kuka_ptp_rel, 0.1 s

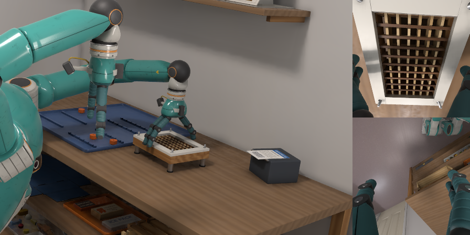R joints 67 143 2 108 -32 108 122, 292 -329 270, 0 0 -100, 0 100 0, 126, tips 0 -75 146, 12 74 147, -12 74 147. L joints 123 64 -70 86 -80 101 78, 579 192 59, 0 1 -100, 89 45 0, 126, tips 0 94 133, 12 -93 134, -12 -93 134. Torso joints 307. Base. Camera 177 -1576 637, 22 94 -26, 97 -20 11

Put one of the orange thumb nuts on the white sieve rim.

R: PTP_REL {A1 -0.07, A2 0.03, A3 0.05, A4 -0.04, A5 0.02, A6 0.00, A7 -0.01}
L: PTP_REL {A1 0.98, A2 -0.10, A3 0.14, A4 -0.77, A5 0.46, A6 0.97, A7 -0.28}
